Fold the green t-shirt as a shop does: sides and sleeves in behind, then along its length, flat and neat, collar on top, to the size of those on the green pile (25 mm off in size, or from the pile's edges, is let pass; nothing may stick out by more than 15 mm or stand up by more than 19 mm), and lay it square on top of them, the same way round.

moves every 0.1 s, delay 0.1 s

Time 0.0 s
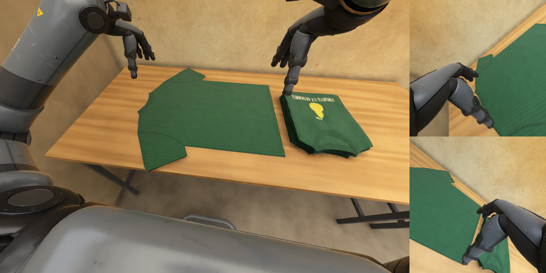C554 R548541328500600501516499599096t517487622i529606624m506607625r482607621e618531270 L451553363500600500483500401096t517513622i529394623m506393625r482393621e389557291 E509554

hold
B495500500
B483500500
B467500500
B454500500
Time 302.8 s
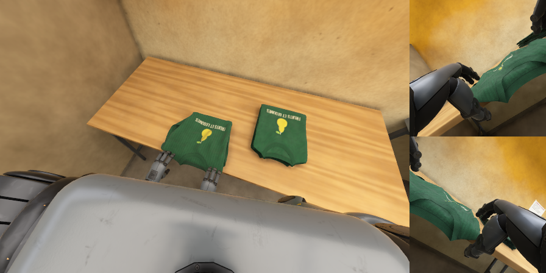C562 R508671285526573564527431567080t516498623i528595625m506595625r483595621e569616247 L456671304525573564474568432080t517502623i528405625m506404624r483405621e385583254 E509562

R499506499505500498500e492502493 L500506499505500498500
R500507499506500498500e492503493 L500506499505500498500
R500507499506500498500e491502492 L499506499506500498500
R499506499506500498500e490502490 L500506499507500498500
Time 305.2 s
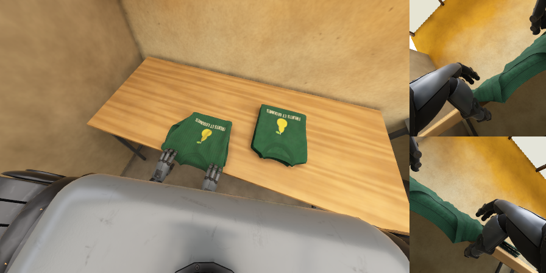C562 R511678293531555578520416551080t516498623i528595625m506595625r483595621e561618237 L459678312531556577480583448080t517502623i528405625m506404624r483405621e396597256 E509562

hold
L500500500
hold
Rt500502500i500499500m500499500r500499500 Lt500497500m500501500r500501500
Rt500505500i500495500m500495500r500495500 Lt500493500i500504500m500505500r500505500
Rt500505500 Lm500505500
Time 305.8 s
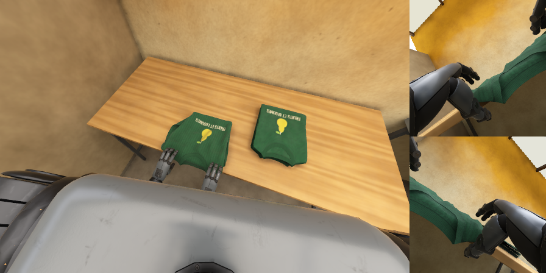C562 R511678294531555578520416551079t516499623i528595625m506595625r483595621e561618236 L459678313531556577480583448080t517501623i528405625m506405624r483405621e396597257 E509562

Rt500505500i500495500m500495500r500495500e499501495 Lt500493500i500504500m500505500r500505500
Rt500505500i500495500m500495500r500495500 Lt500494500i500504500m500505500r500505500
Rt500505500i500495500m500495500r500495500 Lt500494500i500504500m500505500r500505500
Rt500505500i500495500m500495500r500495500 Lt500495500i500504500m500505500r500505500
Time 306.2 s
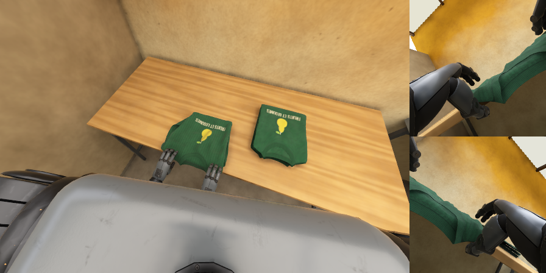C562 R511678294531555577520416551067t517505624i527588625m506589625r484589621e561619235 L459678313531556577480583448065t517492623i527410625m506411624r484411621e396597257 E509562

R500500500t500505500i500495500m500495500r500495500 Lt500495500i500505500m500505500r500505500
Rt500505500i500495500m500495500r500495500 Lt500496500i500505500m500505500r500505500
Rt500504500i500495500m500495500r500495500 Lt500496500i500505500m500505500r500505500
Rt500504500i500495500m500495500r500495500 Lt500496500i500505500m500505500r500505500
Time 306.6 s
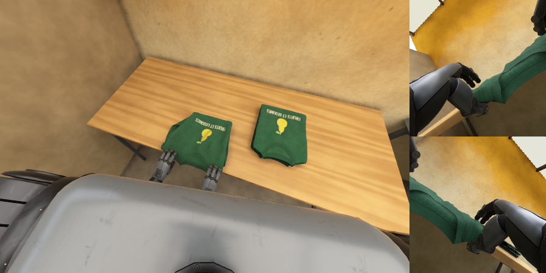C562 R511678294531555578520416551054t517511624i527582625m506582625r484582621e561619235 L459678313531556577480583448053t517487623i527416625m506417624r484418621e396597257 E509562

Rt500504500i500495500m500495500r500495500 Li500505500m500505500r500505500
Rt500504500i500495500m500495500r500495500 Lt499497500i500505500m500505500r500505500
Rt500504500i500495500m500495500r500495500 Lt499497500i500505500m500505500r500505500
Rt500504500i500495500m500495500r500495500 Lt500497500i500505500m500505500r500505500
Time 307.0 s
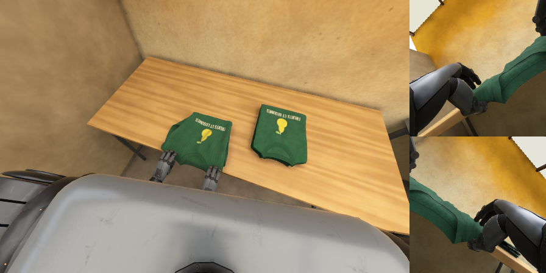C562 R511678294531555578520416551043t517516624i526576625m506576625r485576621e561619235 L459678313531556577480583448043t517483623i526422625m506424624r485424621e396597257 E509562

Rt500504500i500495500m500495500r500495500 Lt500497500i499505500m500505500r500505500
Rt500504500i500495500m500495500r500495500 Lt500497500i499505500m500505500r500505500
Rt500504500i500495500m500495500r500495500 Lt500497500i499505500m500505500r500505500
Rt500504500i500495500m500495500r500495500 Lt500497500i499506500m500505500r500505500
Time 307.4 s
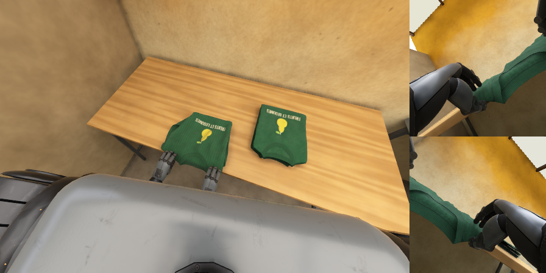C562 R511678294531555578520416551032t517520624i526569625m506570625r485570621e561619235 L459678313531556577480583448034t517479623i526429625m506430624r485430621e396597257 E509562

Rt500504500i500495500m500494500r500495500 Lt500496500i499506500m500505500r500505500
Rt500505500i500495500m500494500r500495500 Lt500496500i499506500m500505500r500505500
Rt500505500i500495500m500494500r500495500 Lt500496500i499506500m500505500r500505500
Rt500505500i499495500m500494500r500495500 Lt500496500i499506500m500505500r500505500
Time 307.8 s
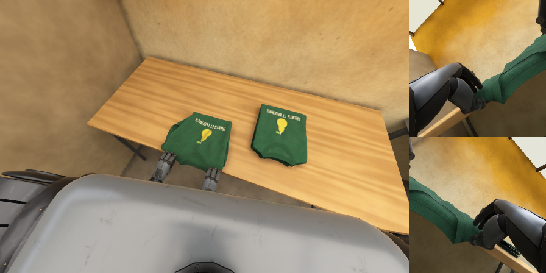C562 R511678294531555578520416551021t517525624i525563625m506563625r486564621e561619235 L459678313531556577480583448023t517475623i525436625m506436625r486436621e396597257 E509562

Rt500505500i499494500m500494500r500495500 Lt500496500i499506500m500505500r500505500
Rt500505500i499494500m500494500r500495500 Lt500496500i499506499m500505500r500505500
Rt500505500i499494500m500494500r500495500 Lt500496500i499507499m500505500r500505500
Rt500505500i500495500r500495500 Lt500495500i499506500m500505500r500505500
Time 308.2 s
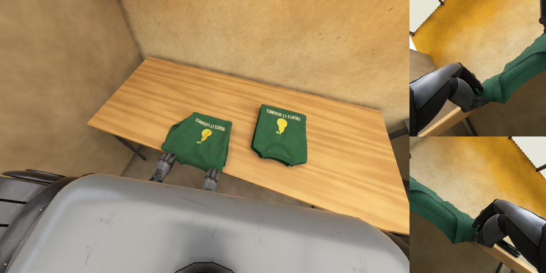C562 R511678294531555578520416551008t517531624i524556625m506555625r487557621e561619235 L459678313531556577480583448011t517471623i524443625m506443625r486443621e396597257 E509562

Rt500505500r500496500 Lt500495500m500505500r500505500
Rt500505500r500497500 Lt500495500i500505499m500505500r500506500
Rt500505500 Lt500495500m500505500r500505500
Rt500504499i500499499m500500499 Lt500495500m500504500
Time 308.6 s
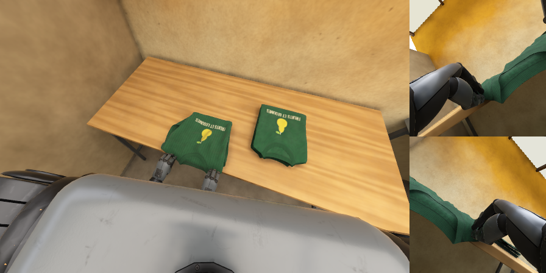C562 R511678294531555578520416551000t517537624i524552625m506551625r487552621e561619235 L459678313531556577480583448000t517465623i524450625m506449625r487449621e396597257 E509562

Rt501512496i499493497m500497498 Lt500495500
Rt503524489i499485493m500493496 Lt500494500
Rt503524489i499485493 Lt500493499
Rt502515494i499490496m500496498 Lt500492499
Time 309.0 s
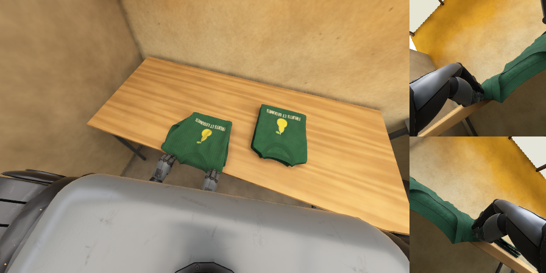C562 R511678294531555578520416551000t516542623i524551625m506550624r487551621e561619235 L459678313531556577480583448000t517462624i524450625m506452625r487452621e396597257 E509562

Rt501505498i500495498m500499500 Lt501487496i500506498m500504498
Rt501498500i500499500m500501501 Lt504473488i499515494m500508495
Lt506461478i498524488m500513492
Lt507461476i498525487
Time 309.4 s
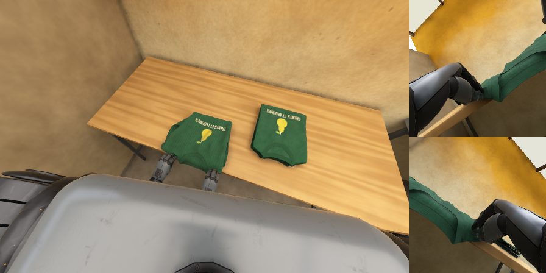C562 R511678294531555578520416551000t516541623i524552625m506550624r487551621e561619235 L459678313531556577480583448000t516458624i524449625m506452625r487452621e396597257 E509562

Lt507462477
Rm500500499 Lm500513492
Lt508464478
hold
Rm500499500
hold
hold
Rt500502500i500498499
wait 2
Rt501503499i500498499
hold
L500499500
hold
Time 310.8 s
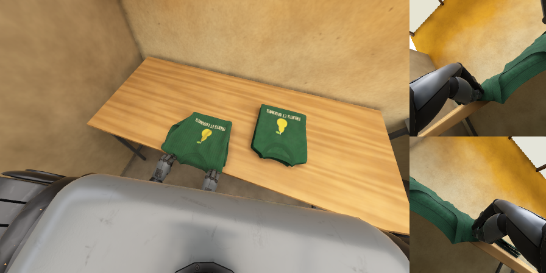C562 R511678294531555578520416551000t516540623i524551624m506550624r487551621e561619235 L459678313531556577480583448000t515455623i524450625m506451625r487452621e396597257 E509562

Re499500495
hold
Re499501494
R500499500501500500500
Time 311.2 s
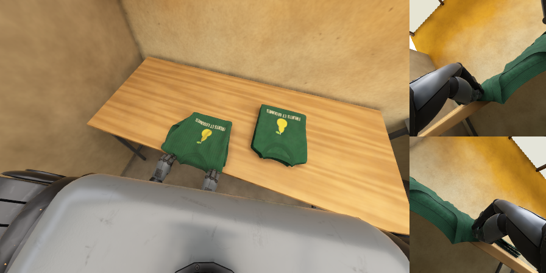C562 R511678294531555577520416551000t516540623i524551624m506550624r487551621e561619234 L459678313531556577480583448000t515455623i524450625m506451625r487452621e396597257 E509562

L500499500
hold
hold
hold
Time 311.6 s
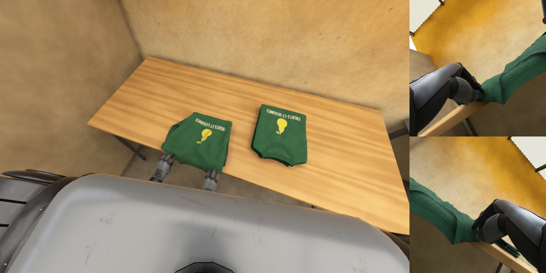C562 R511677294531554578520416551000t516540623i524551624m506550624r487551621e560619233 L459678313531556577480583448000t515455623i524450625m506451625r487452621e396597257 E509562

hold
R500499499 L500499499
hold
R500499498 L500499499
R499499498 L500499499
hold
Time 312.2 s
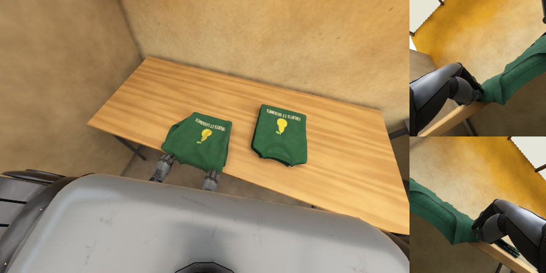C562 R511677293531554578520416551000t516540623i524551624m506550624r487551621e561619233 L459677312531556577480583448000t515455623i524450625m506451625r487452621e395597256 E509562

R499499499 L500499499
L499499499
R500500498
R500500498 L500499499
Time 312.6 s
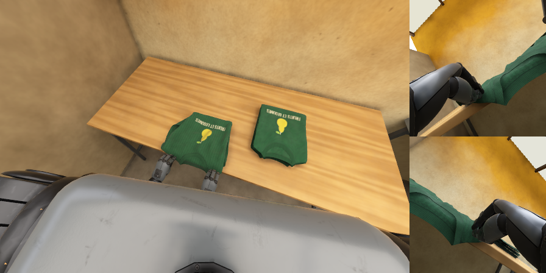C562 R511677293531554578520416551000t516540623i524551624m506550624r487551621e561619232 L459677312531556577480583448000t515455623i524450625m506451625r487452621e395596256 E509562

R500499499e500500495
R499499499e500500493 L500499499
R499499499e500500493 L500499498t501503501i500498500m500497500r500497500
R500499499e500500494
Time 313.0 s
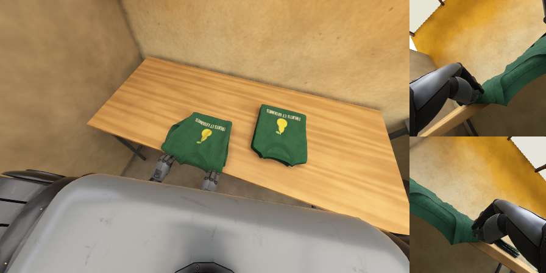C562 R511677292531554578520416551000t516540623i524551624m506550624r487551621e560619231 L459676312531556577480583448000t515455623i524450625m506451625r487452621e395596256 E509562

R500499498 Lt500503500i500499500m500497500r500497500
L499500499t500496498i500503499m500500499
hold
L500499500t500497499
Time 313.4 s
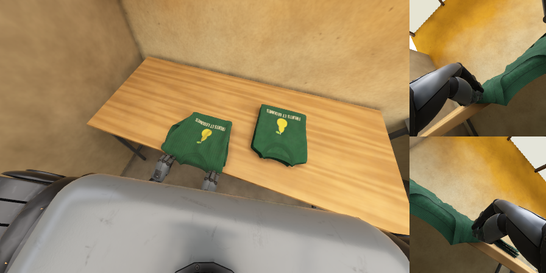C562 R511676292531554578520416551000t516540623i524551624m506550624r487551621e560619229 L459676311531556577480583448000t516457623i524447625m506448625r487449621e394596256 E509562

Li500502499
hold
hold
R500500499t501501500i500499500m500501500r500501500 L500500499501500500500t500499499i500501500m500499500r500499500
R499500498t501493501i501507501m500509501r499509501 L499501498t500508500i501493501m500491501r499491501
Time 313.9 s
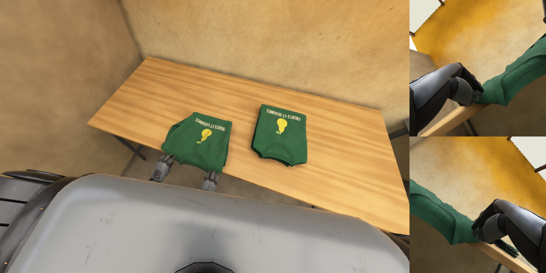C562 R511676292531554578520416551000t516540623i524551624m506550624r487551621e560619229 L459676311531556577480583448000t516457623i524447625m506448625r487449621e394596256 E509562

R499500497t500481501i502519501m500522502r498521501 L499501497t500522501i502482501m500481501r498479501
R499500497t500476501i502522501m500524501r498524500 L499500497500500499500t500528500i502476500m500479500r498477500
R499500498i502519499m500515499r499516499 L500500497t501521500i502481499m500485499
R499500498500500501500i501511499m500510499r499509499 L500500497501500500500i501489499m500489500r499491499
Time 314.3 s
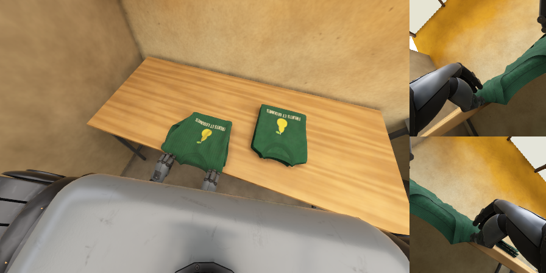C562 R510676291531554578520416551028t517524624i525568626m506569626r485570622e560619228 L458676310531555578480584449028t516476624i525431626m506431626r485430622e395596255 E509562

R499500498 L500500497m500494500
L499501498i500499500
R500501499i500501500 Lt500500501
hold
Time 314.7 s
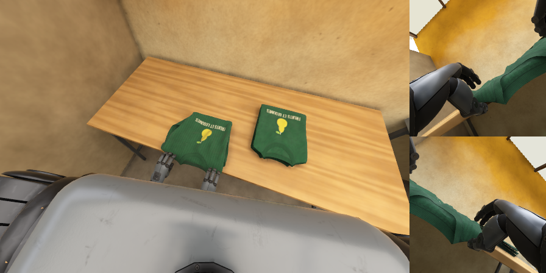C562 R510676290531555578520416551047t517515624i526578625m506579625r485579621e560619228 L458676309531554578480584450049t516486623i527420625m506421625r485421621e395596255 E509562

hold
R500500501 L501500501501500499500
L501501501
R501500502
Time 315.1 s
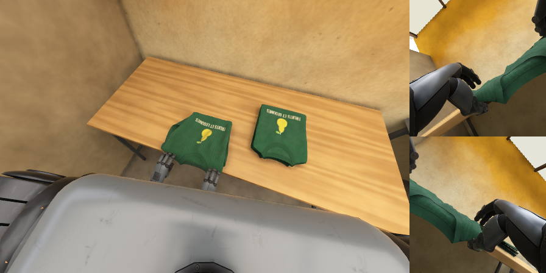C562 R510676290531555578520416551048t516515624i526579625m506579625r485579621e560619228 L458677309531554578481584450049t516486624i526421625m506421625r485421621e395597255 E509562

R501500502501500500500 L500500501
R501501502 L501500502
L501500502
R501501502500500499500 L501501502501500500500
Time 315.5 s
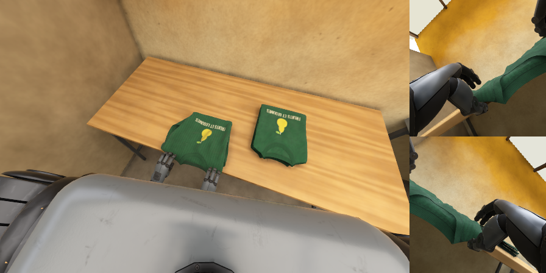C562 R510677291531554578520416550048t517515624i526579625m506579625r485579621e559619228 L458677310531553579481585450049t516486624i526421625m506421625r485421621e396597255 E509562

R501501502 L501501502
R501501502 L501501502
R501501503 L501501502
R502501504 L501501503
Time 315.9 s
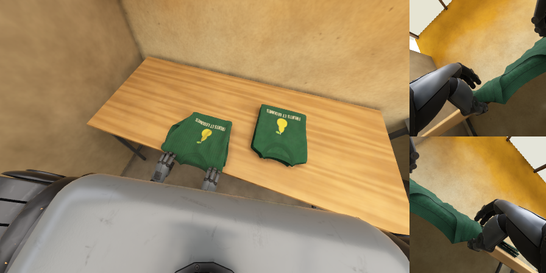C562 R510677291531554579520416550048t517515624i526579625m506579625r485579621e559619229 L459677310532552579481585451049t516486624i526421625m506421625r485421621e396598256 E509562

R502502504 L501502504
R502502504 L502502504
R501502504 L502503504
R501503504 L501503503
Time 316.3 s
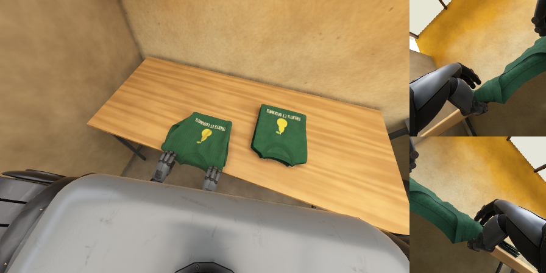C562 R511678293531554578520416550048t517515624i526579625m506579625r485579621e559619230 L459678312532552579481585451049t516486624i526421625m506421625r485421621e397598256 E509562

R501503503 L501503503
R501503502 L501503502
R500503501 L501503501
R500503500 L500503500
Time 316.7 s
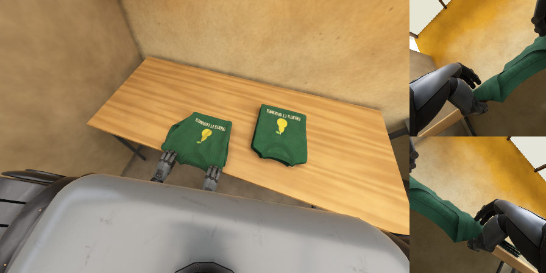C562 R512679295531554579520416550048t517515624i526579625m506579625r485579621e558619230 L460679313531552579481585451049t516486624i526421625m506421625r485421621e399600257 E509562

R501503500 L500503500
R501503500 L500503500
R500503500 L500502500
R500503500 L500502500
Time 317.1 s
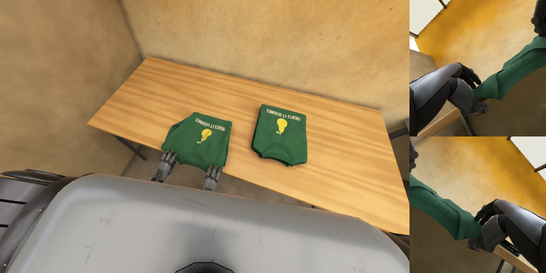C562 R512681295531553579520416550048t517515624i526579625m506579625r485579621e557619231 L460681313532552579481585451049t516486624i526421625m506421625r485421621e400600257 E509562

R500503500 L500503500
R500503500 L500503500
R500503500 L500503500
hold
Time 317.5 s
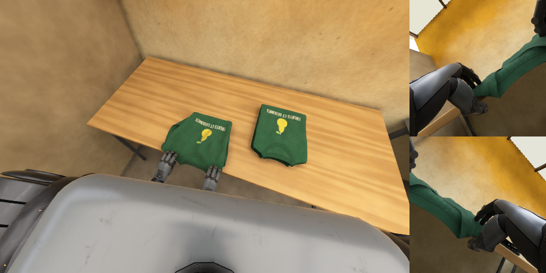C562 R512682295531553579520415550048t517515624i526579625m506579625r485579621e556619231 L460682313532552579481585451049t516486624i526421625m506421625r485421621e400601257 E509562

hold
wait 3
R500501500 L500501500
R500502500
R500502500 L501501500
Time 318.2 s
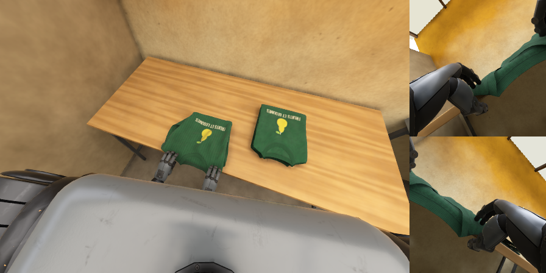C562 R512683295531554579520416550048t517515624i526579625m506579625r485579621e555619231 L460683313531552579481585451049t516486624i526421625m506421625r485421621e401602257 E509562

R500502500
R500503500 L500501500
L500501500
R500502500 L500501500
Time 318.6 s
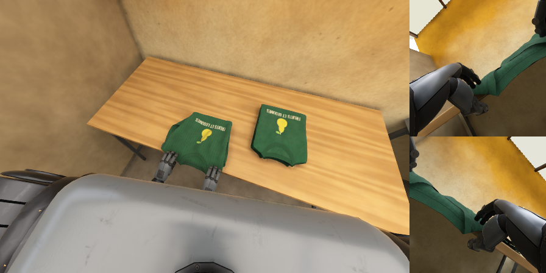C562 R512684295531553579520415550049t517515624i527580625m506580625r485579621e554619231 L460683314531552579481585451049t516486624i527420625m506420625r485421621e401602257 E509562

R500502500m500498500 L500501500i500501499
R500502500m500498499
R500502500i500498500m500497499 Lm500501499
R500502500500500500500
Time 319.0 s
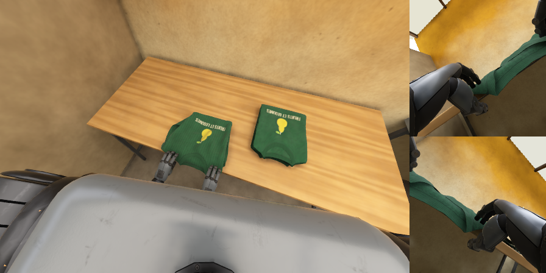C562 R512684295531553579520415549050t517515624i527581625m506581625r485579621e554619231 L460683314532552579481585451049t516486624i527421624m506420625r485421621e402602257 E509562

Ri500497500
Rm500496499
Ri500496499m500495499
hold
Ri500496500 Lm500501500
Ri500496500m500495499
Rt500505499i499495500m500499500r500495500 Lt500495499i500505500m500504500r500505500
R500500500t500510499i499490500m500500501r501490500 L500499500t500490499i499510500m500510500r501510500
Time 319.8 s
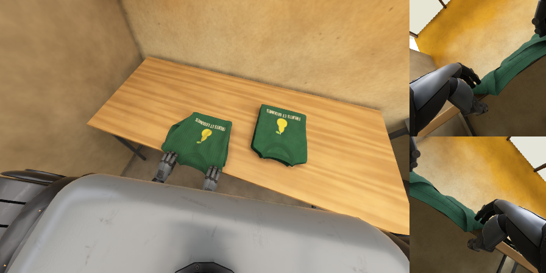C562 R512684295531553579520415549049t517515624i527580625m506580624r485580621e553619231 L460683314531552579481585451049t516486624i527421624m506421624r485421621e402602257 E509562

R500499500t500505500i500497500m500499500r500495500 L500498500t500488499i499512500m500512500r501511500
R500499499t501511498i499492499m500495499r500496500 Lt501493499i500504499m500502499r500503500
R500499499t500501500i500500499m500496500r500499499 L499499499t500502500i500501500m500501499r500502500
R500498500t500502500i500501500m500492500 L499499499t500499501r500503500
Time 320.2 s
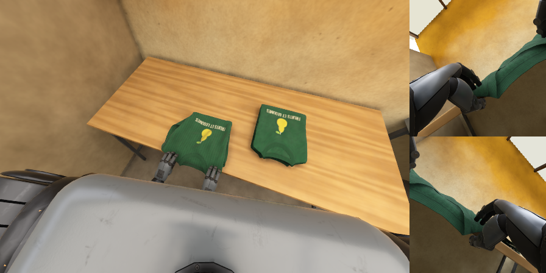C562 R511683295531553579520415549035t517525623i526576624m506578624r485575622e554619231 L460682314532552579481585452032t517475623i526427624m506426625r485429621e401602257 E509562

R500498500t500500501m500489500 L499498499i500499501m500500501
R500498500m500495500 L500498499i500499500m500499500
R500498499t500499500i500499500m500499499 L500498500t501486496i499510498m500505499r500502499
R500498499t501515496i499490499m500494498r500498500 L500497500t503472490i498519495m500511497r500502499
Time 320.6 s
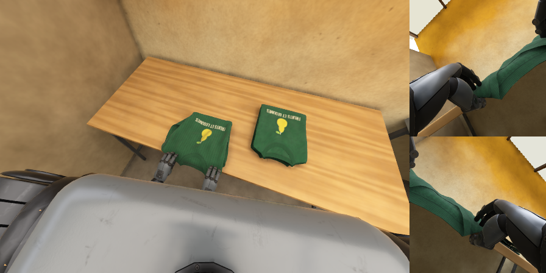C562 R511682295531553579520415549033t517526624i526578625m506574625r485575621e555619231 L460682313531552579481585451031t517474624i526427625m506426625r486432621e400601257 E509562

R500498499t500499500i500499500m500498499r500499500 Lt505464483i498524492m500513496
Rt500498501i500496500m500495500r500496500 Lt503476488i499517494m500510497r500503500
Ri500496501r500496500 Lt501490496i499512497m500505499r500504500
Ri500496500r500496500 Lt501497500i499508499m500502501
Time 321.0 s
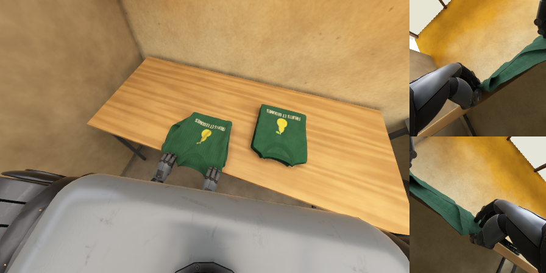C562 R511682294531553579520415549027t517527623i526573625m506570624r485572621e556619231 L460681313532552579481585451000t518452617i525438623m506437622r486435621e399600257 E509562

R500500501i500495500r500496500 Lt500503502i500506499m500501501r500503500
Rt501515496i499492498m500495498r501494500 Lt500506503i500504499m500501501r500504500
Rt502526491i499487496m500492497 Lt500507504i500502500m500500501
Rt502524492i499488497m500492498r500496500 Lt500507503i500500501r500503500
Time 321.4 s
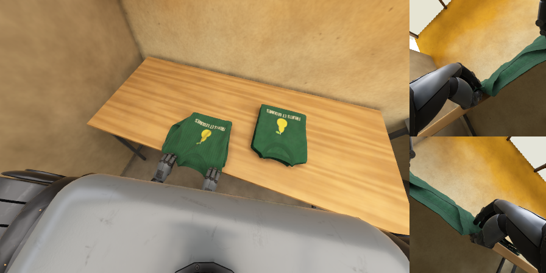C562 R511682294531553579520415549016t517534622i525565624m506568624r486566621e556619231 L460681313532552579481585451002t518457620i525440623m506438623r486440621e399600257 E509562

Rt501508497i500494498m500494499r500497500 Lt500505502
Rt500496502i500498500m500496500r500497500 Lt499504501r500502500
Rt500493503i500499500m500497500r500497500 Li500499500
Rt499492504i500501501 Lt500502501
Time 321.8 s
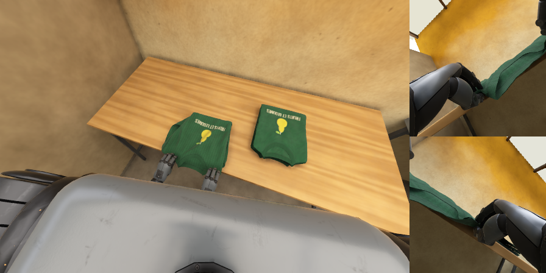C562 R511681295531553579519415549002t518544619i525562623m506565624r486563621e556619231 L460681313532552579481585451008t517463622i525440624m506438624r486442621e399600257 E509562

Rt499493503r500497500 Lt500502501m500499501
Li500499501
Rt500497501m500497500r500497500
Rt500498501i500501500
Rt500498501 Lr500501500
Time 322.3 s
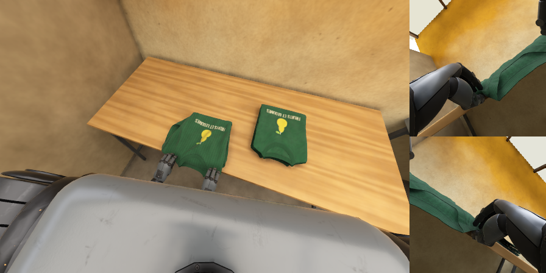C562 R511681294531553579519415549012t517535623i525563624m506565625r486561622e556619231 L460681313532552579481585451011t517466623i525439625m506437624r486442621e400600257 E509562

Rt500498500r500497499
hold
Rt500499500
hold
Ri500501501
R501502501t501507498i500497499m500495499 Lt501492498i500504499m500502500
R501501501t502520493i499489497m500491498 L500500501t502480492i499511496m500506498
R501499500t504531485i499482493m500488495 L500499500t504468484i499518492m500510496
R500499499t504529484i499483493m500487495 Lt504470483i498519491m500510496r500501500
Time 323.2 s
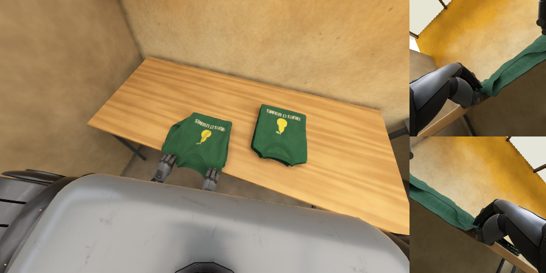C562 R511681294531553579519415549000t518544620i525559623m506562625r486560621e556619231 L459680313532552579481585451000t517457620i524442624m506441623r487443621e399600257 E509562

R500499499i499483493m500489495r500498500 L500499499t505473485
R500498498t505523487 L499498498m500508497
R500498498i499482493m500489496r500498500 L499498498t506474485i498521491m500509497r500501500
R499497498t506523487r500498500 L499498498m500510496r500502500
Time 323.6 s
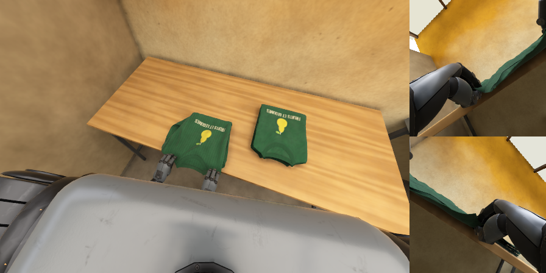C562 R511680293531553579519415549000t516548618i525559623m506560623r486557621e557619230 L459680312531552579481585451000t516454620i525441624m506442623r487444621e399600256 E509562

R499497498t506524486i498481492m500488496r500498500 Lt506473485
R500497498r500498500 L500498498t506473484i498522490
R500498499i498480492m500488495 L500498498m500510496r500501500
Rt506525485i498480491 Lt506472484
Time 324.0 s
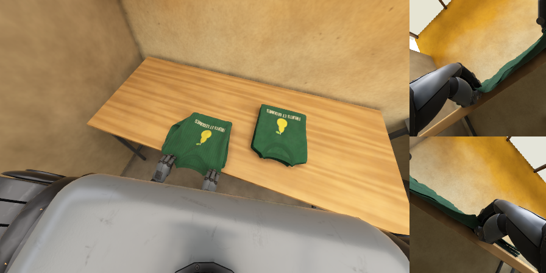C562 R511679292531553579519415550000t516548619i525558624m506559624r487555621e558619229 L459679311531552579481585451000t516454620i525441624m506442623r487446621e398599256 E509562

Rr500499500 Lr500501500
Rt506526485m500488495
Lm500511495r500501500
Ri498480491r500499500 Li498523489
hold
Rm500487494
hold
Rt506526484i498479490
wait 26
R500497499500498500500 L500496499499498500500
R500494498500497501500 L500492499499497501500
